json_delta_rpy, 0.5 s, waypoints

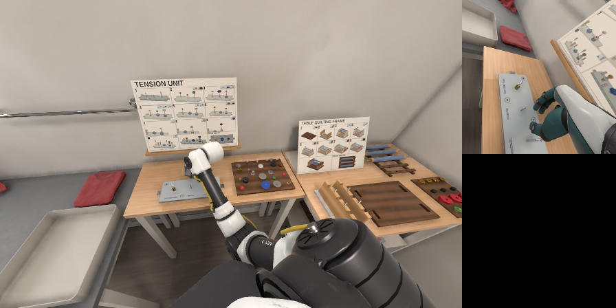R 535 -200 917, 0 0 -100, 95 31 0, 23, tips 15 28 125, 24 66 125, 6 66 125, -10 40 66, -21 39 59. Base. Head -37 41. Camera 70 -53 1483, 59 -45 -67, -60 -80 1

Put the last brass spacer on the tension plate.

{"arm": {"position": {"x": -87.6, "y": -176.3, "z": -8.4}, "rotation": {"roll": 0.3, "pitch": 0.3, "yaw": -26.9}, "thumb": {"thumb_x": -0.1, "thumb_y": 0.2, "thumb_z": 0.0}, "index": {"index_x": 0.0, "index_y": 0.6, "index_z": 0.0}, "middle": {"middle_x": 0.0, "middle_y": -0.1, "middle_z": 0.0}, "ring": {"ring_x": -0.1, "ring_y": -0.2, "ring_z": -0.5}, "little": {"little_x": 0.9, "little_y": 0.1, "little_z": -0.6}}, "base": {"forward": 0.1, "left": 0.2, "turn_left": 0.0}}
